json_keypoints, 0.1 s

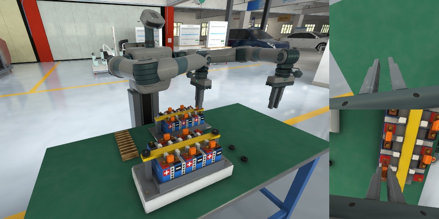R 457 105 163, 0 0 -100, -100 9 0, 13. L 699 423 178, 0 0 -100, -27 -96 0, 21. Base. Camera 1095 -490 538, -79 45 -42, 50 86 -2
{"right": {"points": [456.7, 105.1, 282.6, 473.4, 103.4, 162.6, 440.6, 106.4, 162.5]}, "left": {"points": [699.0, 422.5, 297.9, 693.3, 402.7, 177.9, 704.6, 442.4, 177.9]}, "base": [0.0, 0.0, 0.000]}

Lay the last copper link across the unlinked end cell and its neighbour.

{"right": {"points": [457.8, 105.3, 275.2, 467.7, 104.6, 155.2, 447.8, 106.4, 155.2]}, "left": {"points": [699.1, 421.9, 297.9, 693.3, 402.1, 177.8, 704.8, 442.3, 177.9]}, "base": [0.0, -0.1, 0.000]}
